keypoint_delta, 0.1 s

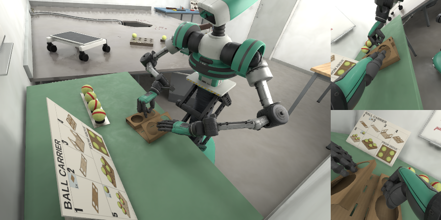R -52 576 692, -6 91 -40, -73 -31 -60, 0, tips 22 44 81, 19 41 121, 6 44 74, -10 40 66, -22 39 59. L 112 593 568, -17 98 11, 79 20 -57, 30, tips 55 -104 74, 27 -144 96, 4 -155 100, -18 -145 98, -39 -123 85. Base. Camera 613, 6 60 80, 99 -10 0

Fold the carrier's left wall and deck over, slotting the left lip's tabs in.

R502514499503500504503501504t500500500i501494497m500500500r500500500l500500500 L496522502494498506502499500t500500500i501500499m500502503r500500500l500500500 B500500500
